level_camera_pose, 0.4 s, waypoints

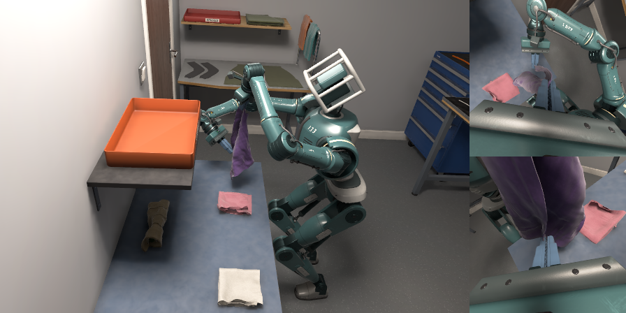R 32 882 1355, 71 58 -40, -49 0 -87, 2. L 70 627 1307, -12 89 44, 68 -25 69, 3. Base. Camera 1028, 3 56 83, 100 -6 0
R508720589571558460451500413002 L518657577488589544568475569003 B500500500

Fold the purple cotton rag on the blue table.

R508719590567561457446500416000 L517656575486589544568476570006
